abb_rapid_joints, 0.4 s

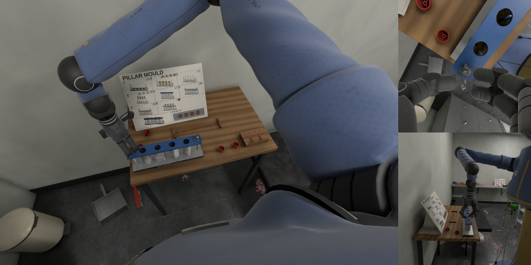R joints 101 9 -111 113 -69 2 -11, 594 105 158, 0 0 -100, -92 -40 0, 20, tips 0 -22 159, 15 21 160, -15 20 160. Torso joints 827. Head -22 53. Camera 126 -29 783, 55 -23 -81, -38 -92 0
MoveAbsJ [100.5,9.3,-110.6,112.8,-69.0,2.3,-11.4], vmax, fine, tool0;
g_MoveTo 20.0;
Set_thumb [0.0,-22.1,158.9];
Set_index [15.2,20.6,159.6];
Set_middle [-15.2,20.4,160.1];
Set_torso [826.9];
Set_head [-22.4,53.4];

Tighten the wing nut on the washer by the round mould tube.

MoveAbsJ [99.9,9.3,-110.9,112.5,-68.5,1.3,-11.8], vmax, fine, tool0;
g_MoveTo 20.1;
Set_thumb [0.0,-22.2,159.0];
Set_index [15.2,20.7,159.5];
Set_middle [-15.2,20.5,160.0];
